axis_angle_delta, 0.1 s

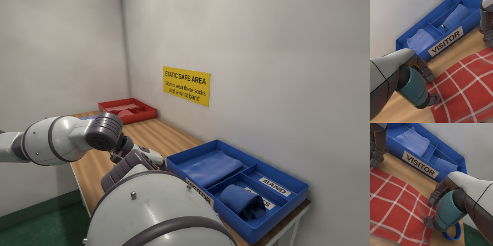R 495 -95 28, -2 0 -100, 100 -3 -2, 34, tips 22 31 153, 30 85 154, 6 86 154. L 513 104 30, -1 0 -100, -100 6 1, 35, tips 22 -30 153, 30 -85 155, 6 -86 154. Base. Camera 283 -411 477, 54 76 -36, 82 -58 1

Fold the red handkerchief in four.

right position: 0.0 0.1 -0.2; gripper: 3.5; thumb: 0.0 0.0 0.0; index: 0.0 0.0 0.0; middle: 0.0 0.0 0.0
left position: -0.1 0.0 -0.2; thumb: 0.0 0.0 0.0; index: 0.0 0.0 0.0; middle: 0.0 0.0 0.0
base: 0.0 0.0 0.0
